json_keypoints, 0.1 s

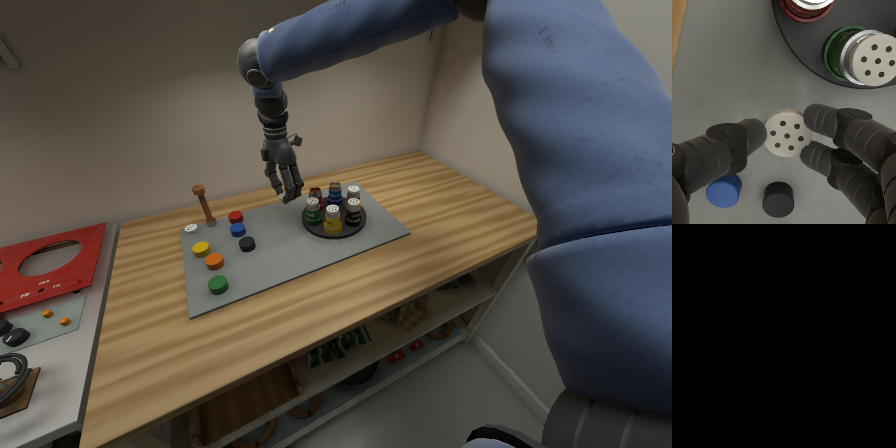R 835 -81 991, -1 1 -100, -88 -47 1, 25, tips 0 -24 175, 15 23 177, -15 23 177. Base. Camera 139 -29 1434, 73 -23 -64, -30 -95 0
{"arm": {"points": [836.1, -82.1, 1110.7, 854.6, -70.7, 990.6, 815.1, -91.7, 990.8], "thumb": [0.0, -24.2, 175.5], "index": [15.2, 22.9, 177.2], "middle": [-15.2, 23.3, 177.3]}, "base": [0.0, 0.0, 0.000]}

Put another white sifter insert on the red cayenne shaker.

{"arm": {"points": [855.7, -133.0, 1114.6, 868.6, -125.0, 994.6, 842.0, -139.7, 994.6], "thumb": [0.0, -1.8, 166.7], "index": [15.2, 5.8, 171.3], "middle": [-15.2, 6.3, 172.0]}}
